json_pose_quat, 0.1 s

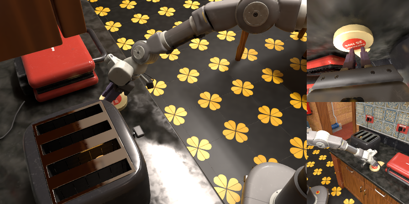R 800 75 36, 54 31 -78, -50 86 0, 20. Camera 436 650 758, 21 -63 -75, -95 -32 0
{"arm": {"position": [0.800, 0.075, 0.036], "rotation": [0.320, -0.246, 0.911, 0.086], "gripper": 0.020}}

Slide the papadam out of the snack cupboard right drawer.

{"arm": {"position": [0.796, 0.072, 0.035]}}
